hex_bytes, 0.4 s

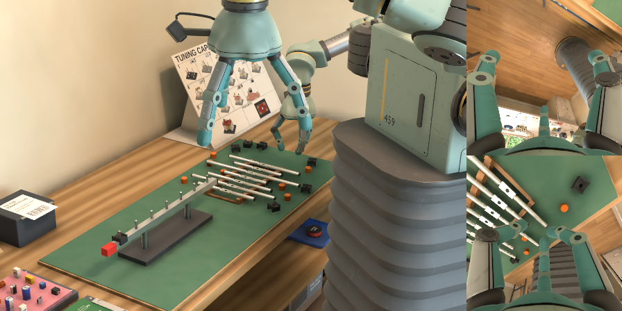R 175 807 1898, 0 100 0, 96 0 -28, 28, tips 0 -40 147, 11 7 147, -11 7 147. L 17 372 975, 0 100 0, -38 0 92, 142, tips 0 82 147, 71 -41 147, -71 -41 147. Base. Camera 906, 0 40 92, 100 -1 0

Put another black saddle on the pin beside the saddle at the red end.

B2D96E94081180278BCD0800800800800800800800800800800800800800800800000800800800800800800800800800800800800
